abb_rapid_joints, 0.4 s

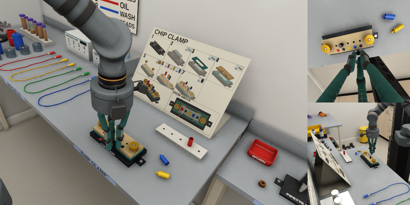R joints -5 96 26 108 -14 54 108, 214 -335 61, 0 1 -100, -55 -83 -1, 16. Torso joints 695. Base. Camera -195 -233 502, 72 -39 -57, -40 -91 10
MoveAbsJ [-4.9,95.6,26.4,107.9,-13.9,53.7,108.3], vmax, fine, tool0;
g_MoveTo 15.6;
Set_torso [695.0];
Set_base [0.0,0.0,0.0];

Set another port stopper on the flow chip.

MoveAbsJ [-2.4,92.9,23.5,107.6,-15.2,57.3,73.9], vmax, fine, tool0;
g_MoveTo 10.8;
